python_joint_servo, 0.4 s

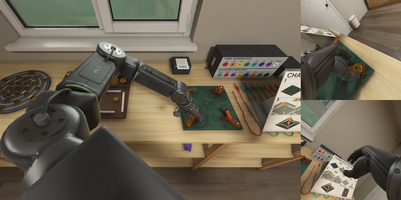R joints 86 92 -81 126 64 -19 30, 511 -288 372, 58 27 -76, 69 32 64, 28, tips 13 19 105, 20 59 105, 5 60 105, -8 34 55, -18 33 50. L joints 77 43 -110 99 79 -27 -7, 486 93 42, 0 0 -100, -43 90 0, 40, tips 13 -10 105, 20 -63 105, 5 -63 105, -8 -33 55, -18 -33 50. Torso joints 740. Base. Head 40 52. Camera 110 48 624, 47 39 -79, 64 -77 0
right.servo_j([1.500, 1.608, -1.414, 2.203, 1.117, -0.333, 0.521])
right.gripper.move(0.028)
right.move_thumb(0.013, 0.019, 0.105)
right.move_index(0.020, 0.059, 0.105)
right.move_middle(0.005, 0.060, 0.105)
right.move_ring(-0.008, 0.034, 0.055)
right.move_little(-0.018, 0.033, 0.050)
left.servo_j([1.347, 0.743, -1.922, 1.720, 1.383, -0.463, -0.115])
left.gripper.move(0.040)
left.move_thumb(0.013, -0.010, 0.105)
left.move_index(0.020, -0.063, 0.105)
left.move_middle(0.005, -0.063, 0.105)
left.move_ring(-0.008, -0.033, 0.055)
left.move_little(-0.018, -0.033, 0.050)
torso.move(0.740)
base.move(0.000, 0.000, 0.000)
head.move(0.698, 0.909)

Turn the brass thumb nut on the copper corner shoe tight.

right.servo_j([1.500, 1.611, -1.414, 2.206, 1.118, -0.332, 0.521])
left.servo_j([1.341, 0.689, -1.911, 1.701, 1.332, -0.473, -0.044])
left.gripper.move(0.028)
left.move_thumb(0.011, -0.021, 0.104)
head.move(0.696, 0.909)
